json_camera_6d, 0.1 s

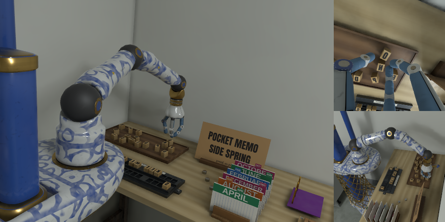R 27 111 1454, -10 95 30, 72 28 -64, 25, tips 0 -43 146, 8 5 147, -8 5 147. Base. Camera 611, 10 -95 -30
{"arm": {"position": [0.027, 0.111, 1.454], "rotation": [0.687, -0.156, 0.710, 0.720, 0.276, -0.636], "gripper": 0.025, "thumb": [0.000, -0.043, 0.146], "index": [0.008, 0.005, 0.147], "middle": [-0.008, 0.005, 0.147]}, "base": [0.000, 0.000, 0.000]}

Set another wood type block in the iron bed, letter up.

{"arm": {"position": [0.028, 0.118, 1.457], "rotation": [0.686, -0.159, 0.710, 0.721, 0.277, -0.635], "gripper": 0.026, "thumb": [0.000, -0.043, 0.146], "index": [0.008, 0.005, 0.146], "middle": [-0.008, 0.005, 0.147]}, "base": [0.000, 0.000, 0.000]}
